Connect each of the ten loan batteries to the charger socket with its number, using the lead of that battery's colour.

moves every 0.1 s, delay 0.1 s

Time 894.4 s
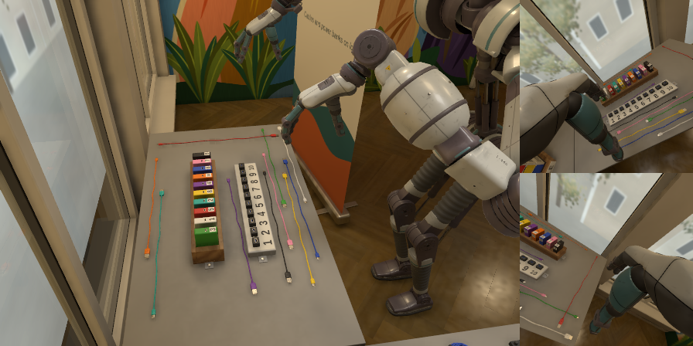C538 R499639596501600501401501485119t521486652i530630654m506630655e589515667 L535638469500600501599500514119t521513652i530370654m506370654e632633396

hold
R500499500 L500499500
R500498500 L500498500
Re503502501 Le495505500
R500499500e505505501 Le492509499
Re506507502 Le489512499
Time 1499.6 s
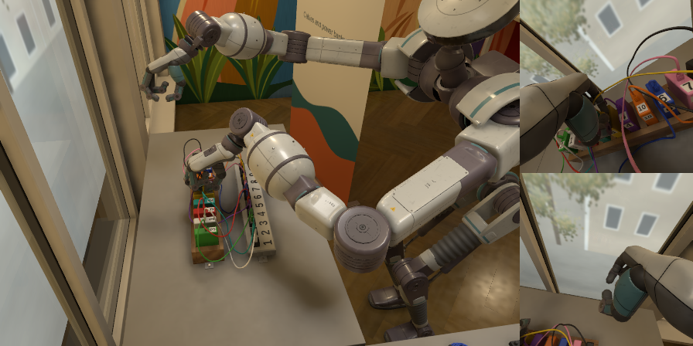C538 R425646525494593464400494501007t524539633i526578635m509554593e532638620 L458695475490599487595513527000t522453632i528434636m509444578e555659395

hold
L500508500
L500509499
hold
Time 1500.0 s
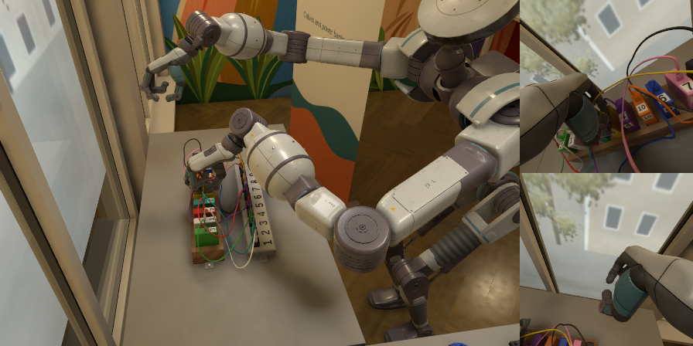C538 R425646525494593464400494501007t524539633i526578635m509554593e532638620 L458695475490599487595513527000t522453632i528434636m509444578e555660395

L500509499
L500510500
hold
hold
L500510499
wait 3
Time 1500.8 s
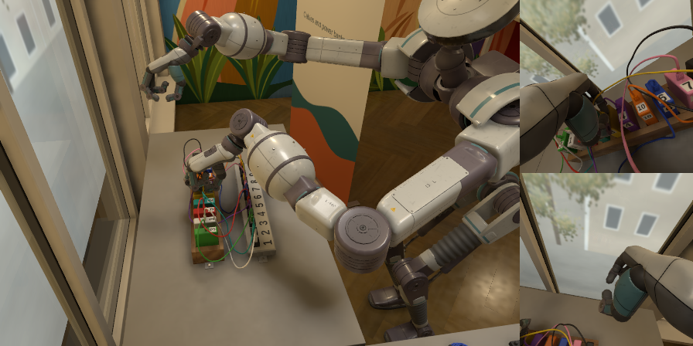C538 R425646525494593464400494501007t524539633i526578635m509554593e532638620 L458695475490599487595513527000t522453632i528434636m509444578e555660395

L500512499
hold
L500513499
hold
L500513499
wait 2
L500514499
L500515499
L500516499
hold
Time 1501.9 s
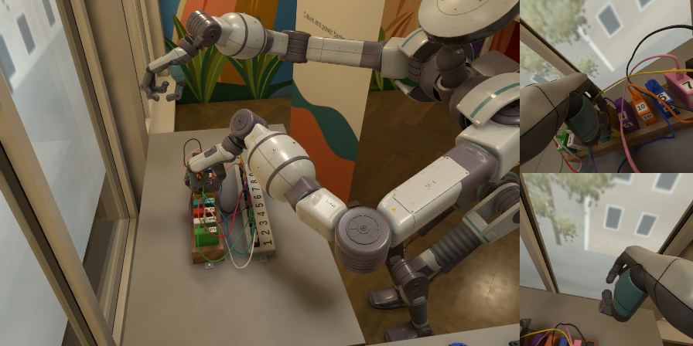C538 R425646525494593464400494501007t524539633i526578635m509554593e532638620 L458695475489599487595514527000t522453632i528434635m509444578e555660395

L500517499
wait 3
L499502500t505478488i504521485m500501501
L500502500t504489494i502509493m500501506
Lt502503499i499493498m500502512
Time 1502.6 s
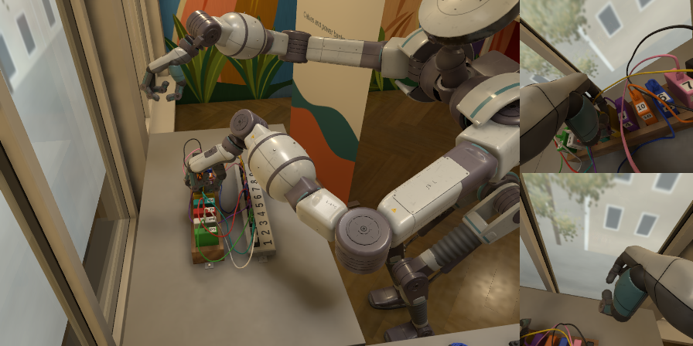C538 R425646525494593464400494501007t524539633i526578635m509554593e532638620 L458695475490599487595513527000t522453632i528434635m509444579e555660395

Lt502509502i498487501m499500510
Lt502511502i497487501m499499508
L500500499501500500500t501510503i497491502m500500504
L500499499505500500500t501508502i499498500
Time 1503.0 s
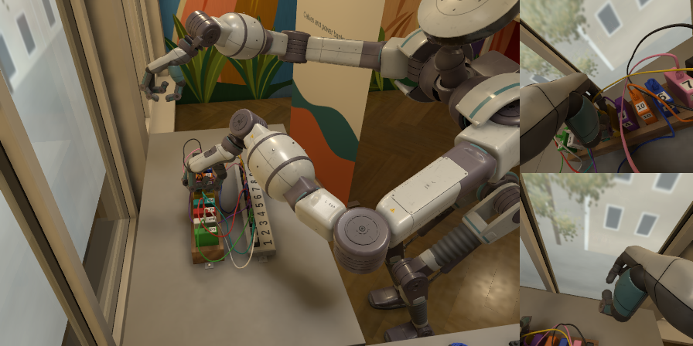C538 R425646525494593464400494501007t524539633i526578635m509554593e532637620 L458695475490599487595513527006t524459632i527422635m508445591e555660395

L500497498510500501500t500506502
L500496498513500502500t500504502
L500495498514500502500t500500501
L500495498514500502500t500497499e513507486
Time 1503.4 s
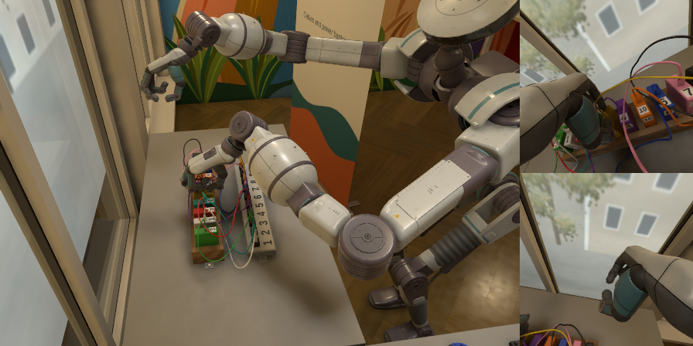C538 R424646524494593464400494501007t524539633i526578635m509554593e532638620 L458694475489599501595510529012t525466634i526421635m509446593e559664390

L500495499514500502500t500496499
L500495498514500502500
L500496499514500502500
L499495498513500502500
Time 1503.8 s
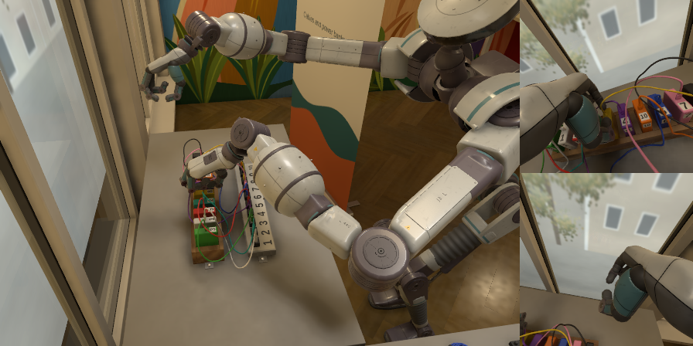C538 R425646525494593464400494501007t524539633i526578635m509554593e532637620 L458692476486597521595507531008t525462633i526421635m509446593e565668385

L500496498512500501500
L500498499508500501500
hold
L500500500501500500500
